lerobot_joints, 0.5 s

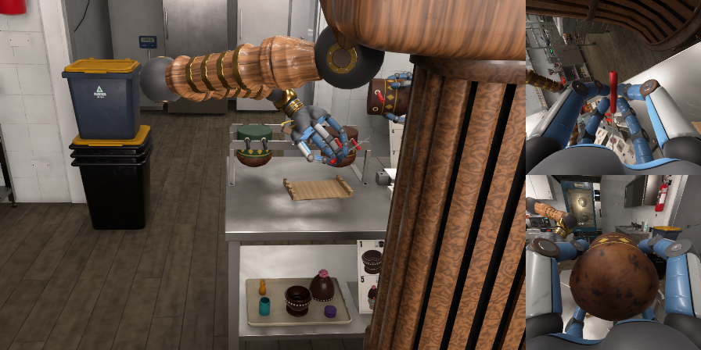R joints 57 43 -69 92 122 -60 63, 745 -103 338, 21 98 -1, 69 -15 -70, 125, tips 0 -70 179, 71 1 179, 0 75 179, -72 2 179. L joints 64 78 -105 113 127 -73 -46, 456 142 228, -49 -63 -59, -28 76 -58, 22, tips 0 21 178, 20 0 178, 1 -20 178, -20 1 178. Torso joints 460. Base. Camera -732 461 697, 91 -8 -41, -7 -100 3
{"right_j1.pos": 56.6, "right_j2.pos": 43.3, "right_j3.pos": -68.9, "right_j4.pos": 91.7, "right_j5.pos": 122.2, "right_j6.pos": -60.4, "right_j7.pos": 62.7, "right_grip.pos": 64, "right_thumb_x.pos": 0.0, "right_thumb_y.pos": -69.9, "right_thumb_z.pos": 178.7, "right_index_x.pos": 70.8, "right_index_y.pos": 1.2, "right_index_z.pos": 178.9, "right_middle_x.pos": -0.1, "right_middle_y.pos": 74.8, "right_middle_z.pos": 178.9, "right_ring_x.pos": -72.3, "right_ring_y.pos": 2.0, "right_ring_z.pos": 178.7, "left_j1.pos": 63.9, "left_j2.pos": 78.3, "left_j3.pos": -105.2, "left_j4.pos": 112.7, "left_j5.pos": 127.5, "left_j6.pos": -73.4, "left_j7.pos": -45.7, "left_grip.pos": 11, "left_thumb_x.pos": 0.0, "left_thumb_y.pos": 21.1, "left_thumb_z.pos": 178.0, "left_index_x.pos": 20.1, "left_index_y.pos": -0.4, "left_index_z.pos": 177.9, "left_middle_x.pos": 0.8, "left_middle_y.pos": -20.4, "left_middle_z.pos": 177.9, "left_ring_x.pos": -19.6, "left_ring_y.pos": 1.2, "left_ring_z.pos": 178.5, "t1.pos": 460.3, "forward.pos": 0.0, "left.pos": 0.0, "turn_left.pos": 0.0}

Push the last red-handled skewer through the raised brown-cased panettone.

{"right_j1.pos": 56.6, "right_j2.pos": 43.2, "right_j3.pos": -68.8, "right_j4.pos": 91.6, "right_j5.pos": 122.3, "right_j6.pos": -60.4, "right_j7.pos": 62.6, "right_grip.pos": 56, "right_thumb_x.pos": -1.0, "right_thumb_y.pos": -65.5, "right_thumb_z.pos": 178.5, "right_index_x.pos": 61.9, "right_index_y.pos": 2.3, "right_index_z.pos": 178.0, "right_middle_x.pos": 1.6, "right_middle_y.pos": 61.4, "right_middle_z.pos": 177.9, "right_ring_x.pos": -60.3, "right_ring_y.pos": 1.9, "right_ring_z.pos": 177.8, "left_j1.pos": 70.3, "left_j2.pos": 70.0, "left_j3.pos": -105.1, "left_j4.pos": 116.1, "left_j5.pos": 135.3, "left_j6.pos": -65.9, "left_j7.pos": -41.7, "left_grip.pos": 4, "left_thumb_x.pos": 0.0, "left_thumb_y.pos": 17.7, "left_thumb_z.pos": 176.5, "left_index_x.pos": 15.2, "left_index_y.pos": 2.9, "left_index_z.pos": 175.6, "left_middle_x.pos": -0.2, "left_middle_y.pos": -16.3, "left_middle_z.pos": 175.9, "left_ring_x.pos": -14.6, "left_ring_y.pos": -1.3, "left_ring_z.pos": 176.3, "t1.pos": 461.2, "forward.pos": 0.0, "left.pos": -0.1, "turn_left.pos": 0.0}
